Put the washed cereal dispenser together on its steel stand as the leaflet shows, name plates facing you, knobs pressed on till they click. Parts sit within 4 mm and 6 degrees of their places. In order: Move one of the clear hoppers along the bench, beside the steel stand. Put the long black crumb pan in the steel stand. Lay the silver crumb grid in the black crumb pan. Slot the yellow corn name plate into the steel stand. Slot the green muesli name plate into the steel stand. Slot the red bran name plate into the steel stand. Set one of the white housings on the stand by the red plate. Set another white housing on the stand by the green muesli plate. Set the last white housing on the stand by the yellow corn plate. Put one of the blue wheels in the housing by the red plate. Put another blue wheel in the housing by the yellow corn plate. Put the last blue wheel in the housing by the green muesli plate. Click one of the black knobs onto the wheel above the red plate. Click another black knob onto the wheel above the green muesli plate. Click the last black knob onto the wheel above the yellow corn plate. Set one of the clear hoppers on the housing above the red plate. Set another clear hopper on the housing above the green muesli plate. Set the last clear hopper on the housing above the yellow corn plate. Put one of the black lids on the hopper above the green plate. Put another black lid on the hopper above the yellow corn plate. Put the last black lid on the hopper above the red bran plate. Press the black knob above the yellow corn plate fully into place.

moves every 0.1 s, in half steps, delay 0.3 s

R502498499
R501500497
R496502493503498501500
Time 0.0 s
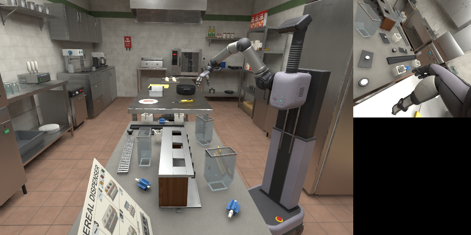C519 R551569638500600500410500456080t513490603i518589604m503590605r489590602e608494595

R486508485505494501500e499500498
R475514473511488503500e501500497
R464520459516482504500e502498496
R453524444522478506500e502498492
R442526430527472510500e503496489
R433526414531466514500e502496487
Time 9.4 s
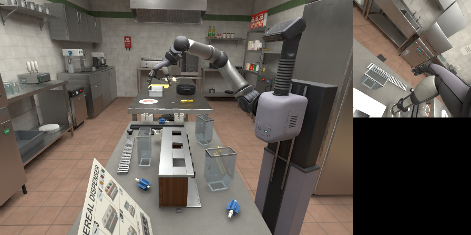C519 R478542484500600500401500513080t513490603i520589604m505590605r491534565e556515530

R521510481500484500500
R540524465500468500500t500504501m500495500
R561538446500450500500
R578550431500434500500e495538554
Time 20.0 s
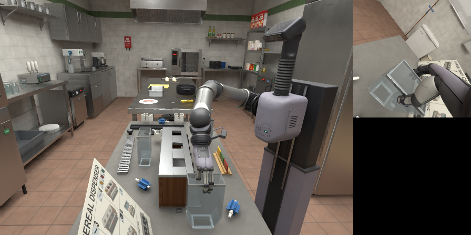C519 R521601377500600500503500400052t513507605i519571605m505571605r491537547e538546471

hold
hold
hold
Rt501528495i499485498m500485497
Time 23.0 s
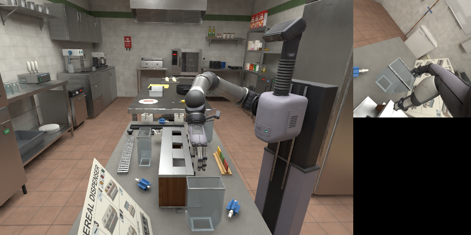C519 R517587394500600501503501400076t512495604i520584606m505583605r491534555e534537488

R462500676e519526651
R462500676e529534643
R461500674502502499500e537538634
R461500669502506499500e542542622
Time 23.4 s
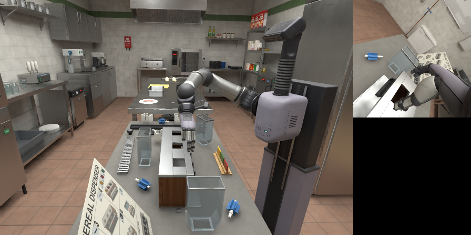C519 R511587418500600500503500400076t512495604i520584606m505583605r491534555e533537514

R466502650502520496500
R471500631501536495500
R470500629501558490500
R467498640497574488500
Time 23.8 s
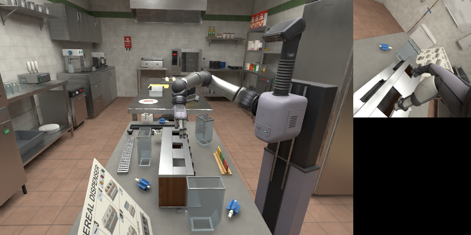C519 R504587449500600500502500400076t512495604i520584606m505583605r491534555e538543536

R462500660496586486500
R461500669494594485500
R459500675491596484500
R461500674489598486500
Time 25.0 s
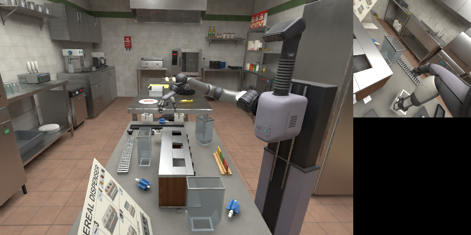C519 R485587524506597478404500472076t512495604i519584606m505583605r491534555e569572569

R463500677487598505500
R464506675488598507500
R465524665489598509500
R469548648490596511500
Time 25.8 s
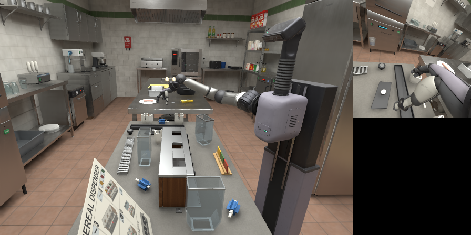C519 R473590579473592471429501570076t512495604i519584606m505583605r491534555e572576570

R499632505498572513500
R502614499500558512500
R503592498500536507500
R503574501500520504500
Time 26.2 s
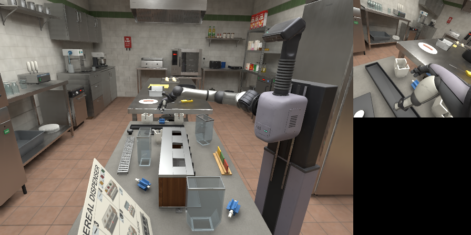C519 R470607590457589483465501594076t512495604i519584606m505583605r491534555e572577570

R502550499
R502530499
R502514499
hold
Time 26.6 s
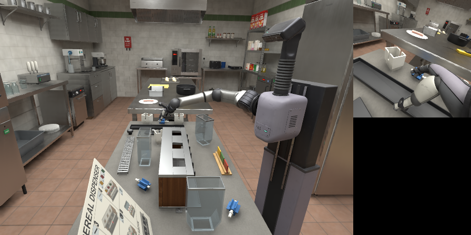C519 R470627591449586498495500600076t512495604i519584606m505583605r491534555e567572568

hold
R501498497
R501498497
hold
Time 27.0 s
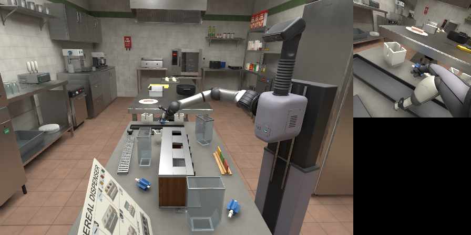C519 R470631591449586498497500600076t512495604i519584606m505583605r491534555e565571567

hold
hold
hold
R500498496
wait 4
R501512497
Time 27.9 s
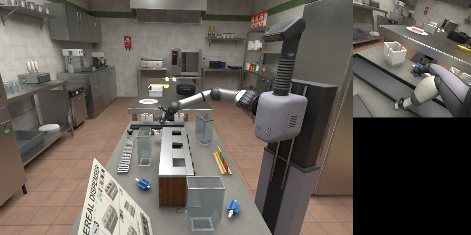C519 R469631591449586498496500600076t512495604i519584606m505583605r491534555e565571567

R498528497
R497540495
R498542497
R501534497
R503524498
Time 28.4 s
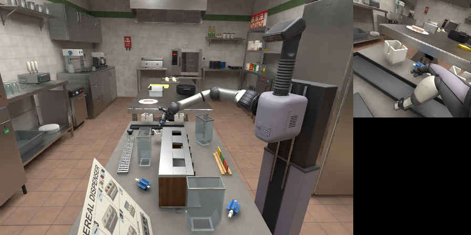C519 R469634590449586498496500600076t512495604i519584606m505583605r491534555e564570567

hold
hold
R501500497
hold
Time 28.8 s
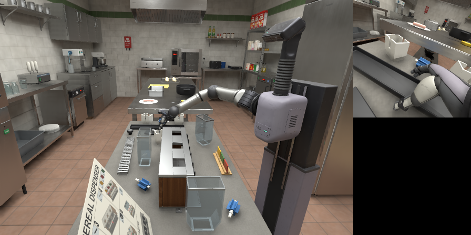C519 R469639590449586498497500600076t512495604i519584606m505583605r491534555e559567564

hold
hold
Rt500505500i500496500m500496500
hold
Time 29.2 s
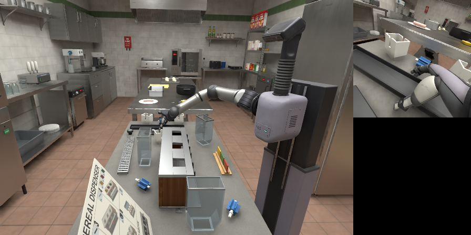C519 R469640590449586498496500600076t512495604i519584606m505583605r491534555e559567564

Rt500505500i500496500m500495500
Rt500505500i501496500m500495500
Rt500505500m500495500
Rt500505500i500496500m500495500
Rt500505500i500496500m500495500
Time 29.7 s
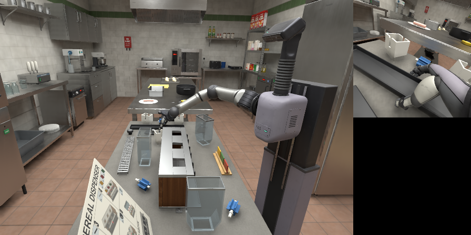C519 R469640590449586498496500600065t513501604i519579606m505578605r491534555e559567564

Rt500505500i500496500m500495500
Rt500499500i500496500m500501500
Rt500507500i500498500m500497499
Rt501524497i499491500m500489498r500500498
Rt503538491i499483498m500481496
Rt504541488i498480497m500479495r500500497
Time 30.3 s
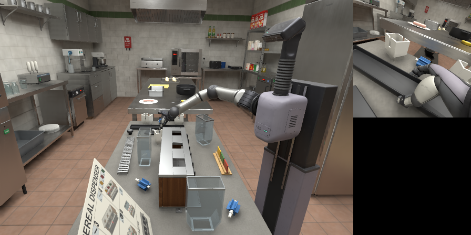C519 R469640590449586498496500600056t513505604i520573606m505574606r491534555e559567564

Rt504541487i498478497m499477494
Ri498478497r500500498
Rr500500498
Rt504541487r500500498
R502498499
R502494499r500501498
R502478499
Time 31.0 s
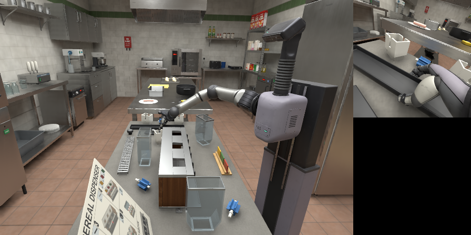C519 R469640590449586498496500600051t513509605i520573605m505573605r491534552e559567564

R502456499
R501428497r500501498
R503410498
R502408499
R502420499
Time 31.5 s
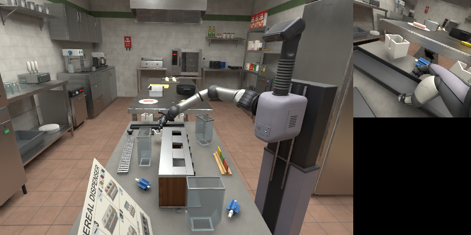C519 R469638590449586498496500600051t513508605i519573605m505573605r491535549e561567565

R502446499
hold
hold
hold
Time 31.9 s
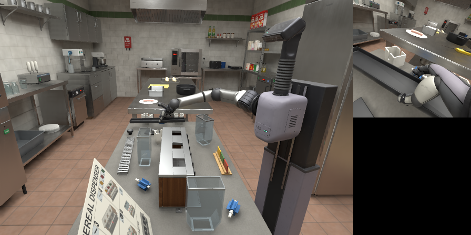C519 R469624590449586498496500600051t513508605i519573605m505573605r491536547e567572568

hold
B499501500
B494506500
B485517501
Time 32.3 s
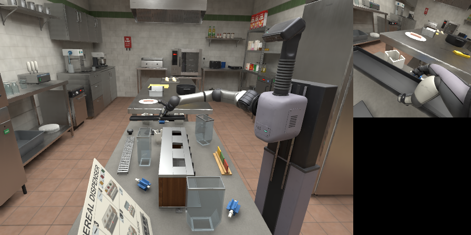C519 R469621590449586498496500600051t513508605i519573605m505573605r491536547e568573568

Rt503541487i499478497r500501500 B475529501
B467538502
B462543502
B462544502
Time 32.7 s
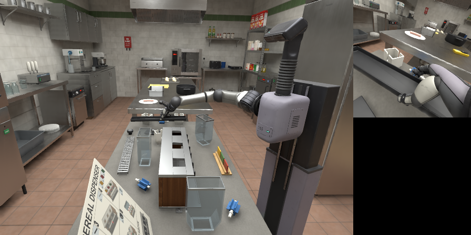C519 R473622588450586498496500600051t513508605i519573605m505573605r491536547e571573567

B465541501
B472533501
R497500499 B481522501
B491510500
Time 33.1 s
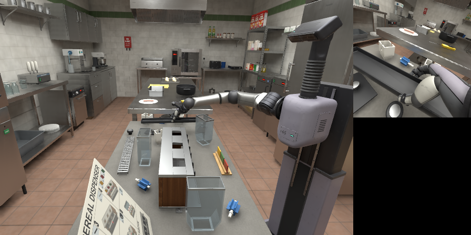C519 R492621578449586498496500600051t512508605i520573605m505573605r491537547e590573556

hold
hold
hold
hold
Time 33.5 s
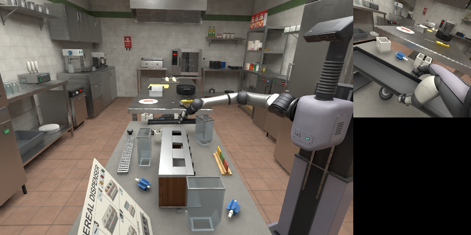C519 R504620571449586498496500600051t512508605i520573605m505573605r491537547e602573550

hold
hold
hold
R504480484500492500500
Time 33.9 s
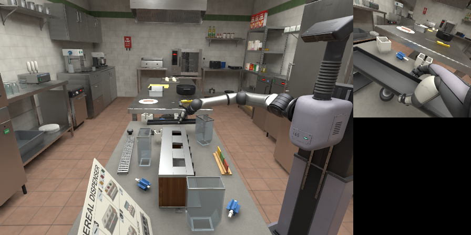C519 R503621572449586498496500600051t512508605i520573605m505573605r491537547e602573550

R510460466500484500500
R516434444500474500500
R521414430501468502500
R523400417501462502500
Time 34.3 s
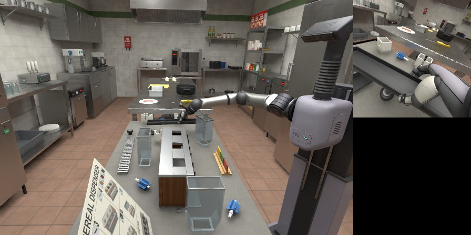C519 R503621571449586498495500600051t512508605i520573605m505573605r491537547e602573550

R526394410503458501500
R527392405503454501500
R527394400502454499500
R529402392500454500500
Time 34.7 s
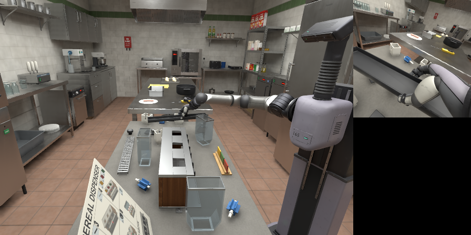C519 R506607560450586488477500597051t512508605i520573605m505573605r491537547e608579552

R531414384500454500500
R533430374500454500500
R534446369501454502500
R534462361501454502500
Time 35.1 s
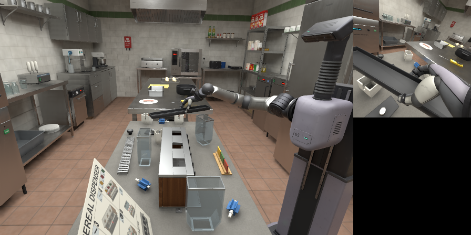C519 R511591544454586478454499589051t512508605i520573605m505573605r491537547e610581552

R535476359500454500500
R537486358500454500500
R537494358500454500500
R537498358500454500500
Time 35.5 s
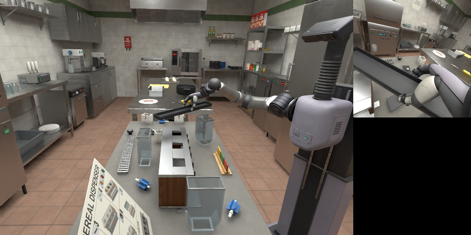C519 R516583523460586468434498575051t512508605i520573605m505573605r491537547e610580552

R534500357500454500500
R528500358500454500500
R521500358500454500500
R516508358500454500500
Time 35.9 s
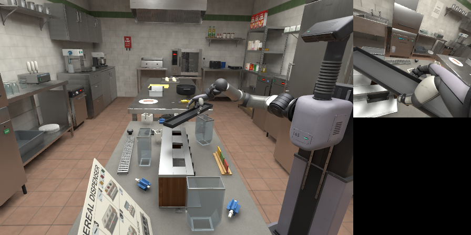C519 R522582501469586459417497556051t512508605i520573605m505573605r491537547e607577552

R515520361500456500500
R521546374500456500500
R524570391498456501500
R528598418498456501500
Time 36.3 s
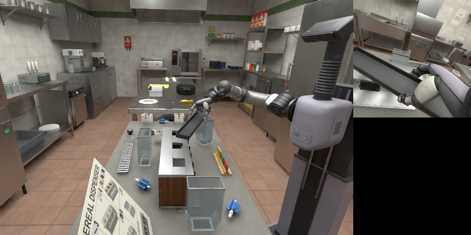C519 R525583479480586454406497534051t512508605i520573605m505573605r491537547e601569550

R529616443498458501500
R523616468498466501500
R514606485498474501500
R501588495500484500500
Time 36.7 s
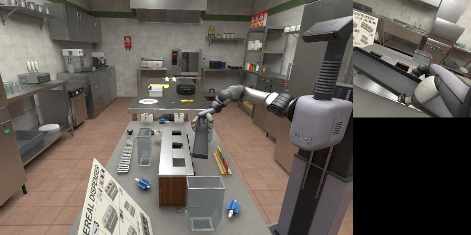C519 R529594462492586450401497511051t512508605i520573605m505573605r491537547e595563547

R495572499
R493550500
R495530499
hold
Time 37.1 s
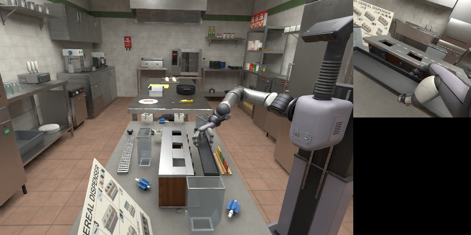C519 R531611459499586449400497497051t512508605i520573605m505573605r491537547e595565547

R499504498
hold
hold
hold
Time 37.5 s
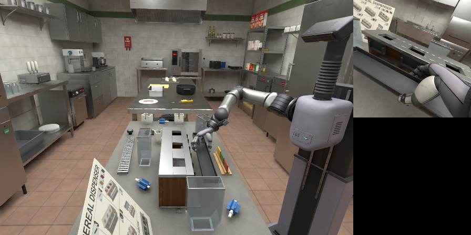C519 R530616459499586449400497496051t512508605i520573605m505573605r491537547e593564546

R505512504495500503500
R507528508493500504500
R507544508493500504500
R502552503495500503500
R497552499
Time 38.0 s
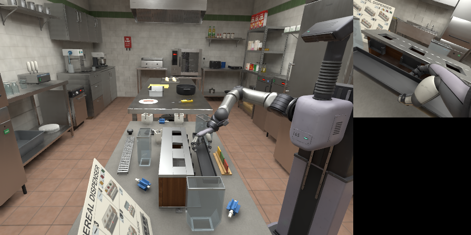C519 R530616459499586449400497496051t512508605i520573605m505573605r491537547e593564546

R494550497499500503500
R483544498
R473538497
R461530497
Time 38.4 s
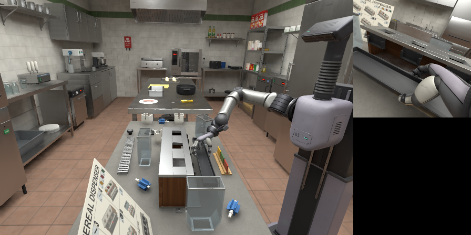C519 R530624460497584446400495497051t512508605i520573605m505573605r491537547e593566546

R453522495
R450514490499500498500
R449508484501500497500
R450502478500500496500
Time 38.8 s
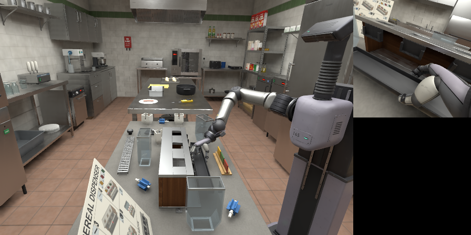C519 R527631460497584446400494497051t512508605i520573605m505573605r491537547e588564542

R451500476
R454504481499500503500t503541486m500478495
R458510488499500510500
R471514494499500514500
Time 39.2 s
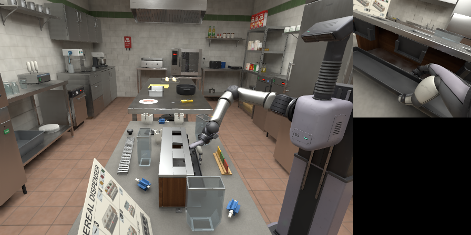C519 R520633459498584446400495496051t512508605i520573605m505573605r491537547e582562536

R485516497500502516500
R499512498
R507508500
R514504501500500504500
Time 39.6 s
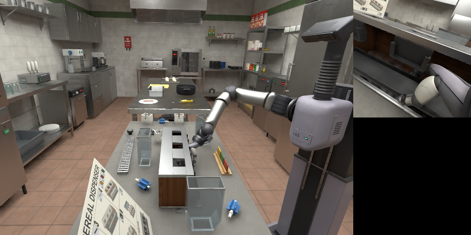C519 R512634456496584446400492496051t511509604i520573605m505573605r491537547e577563532

R516502500
R513500499499500498500e511512510
R508500498500500496500e509510507
R502500499500500493500
